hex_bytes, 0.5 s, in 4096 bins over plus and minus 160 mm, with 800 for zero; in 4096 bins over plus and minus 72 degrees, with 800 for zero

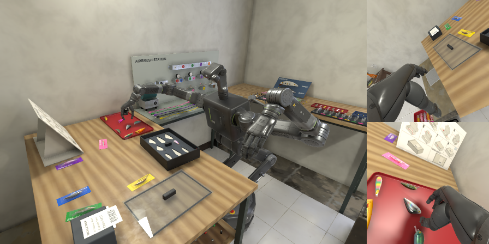R -406 557 1326, 3 100 -9, -95 0 -32, 25, tips 15 19 125, 16 74 125, 6 44 74, -10 41 66, -21 39 59. L 269 408 657, 0 100 0, 77 0 64, 96, tips 15 12 123, 21 -106 124, 4 -106 125, -13 -107 122, -28 -104 102. Base. Camera 625, 0 41 91, 100 0 0

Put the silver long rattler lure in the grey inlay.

79179B8798028CA7FFC018017D280D80081680080E7FE8078008008007FE80280C8088077FA800800800000800800800800800800800800800800800800800800800800800800
